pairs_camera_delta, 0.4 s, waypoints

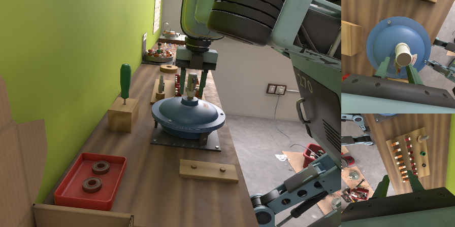R 129 -291 986, -9 90 42, -99 -13 5, 50. L 61 -67 759, -10 90 42, 99 10 2, 45. Base. Camera 387, 9 -90 -42

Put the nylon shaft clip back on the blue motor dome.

R: position x=+0 y=+0 z=+0 | L: position x=+0 y=-2 z=+0 rotation rx=-0.2 ry=+0.0 rz=+0.0 grip=+1 | base forward=+0 left=+0 turn_left=+0.0
